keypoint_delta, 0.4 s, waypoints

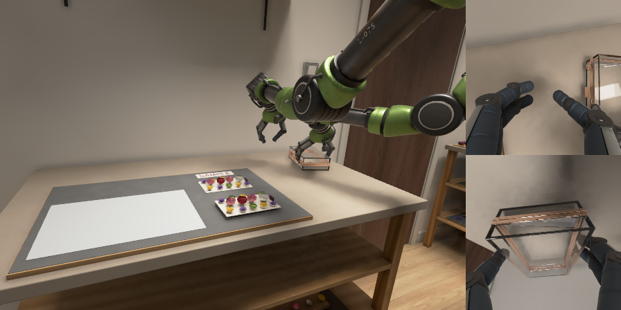R 331 288 1038, -4 85 52, -100 0 -8, 104, tips 0 -61 146, 12 59 147, -12 60 147. L 154 228 1053, -4 89 46, 100 0 10, 28, tips 0 23 146, 12 -22 147, -12 -22 147. Base. Camera 337, 1 28 96, 100 -4 0

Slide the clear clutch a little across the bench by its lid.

R532500472459500514495499479t500511502i500489501m500491501 L536499441486501505480501488t500499500i500500500m500500500 B500500500
